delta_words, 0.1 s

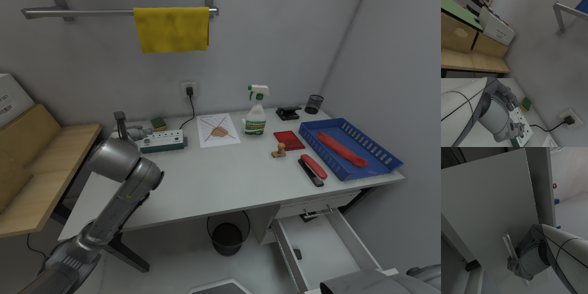R 525 924 58, 54 65 53, -16 -55 82, 0, tips 18 44 133, 22 54 135, 7 60 134, -12 57 131. L -261 336 445, 33 37 87, 94 -21 -27, 34, tips 15 -26 134, 25 -76 135, 6 -76 135, -11 -76 131. Base. Head -11 43. Camera 1286, 0 68 73, 100 0 0

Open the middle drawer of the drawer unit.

R right 2 up 1 near 8 tipaway 0 open 1t494526488i499483492m499495497r500497499 L right 0 close 1t500501499i500500500 B500500500
